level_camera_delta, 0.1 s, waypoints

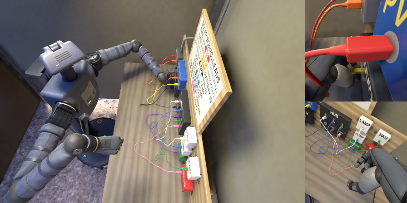R -145 754 270, -2 97 26, 100 0 7, 24, tips 15 20 125, 15 74 125, 7 43 74, -10 40 66, -21 39 60. L 221 1053 954, 58 81 11, 19 0 -98, 0, tips 12 -39 123, 16 -62 126, 7 -46 63, -11 -43 56, -22 -42 51. Base. Camera 1116, 4 83 56, 100 -5 0

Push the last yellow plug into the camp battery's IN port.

R500500501500501500501t500500500i500500500m500500500r500500500l500501500 L499499499500501500518t501517501i499486499m500501505r500501502l501501501 B500500500
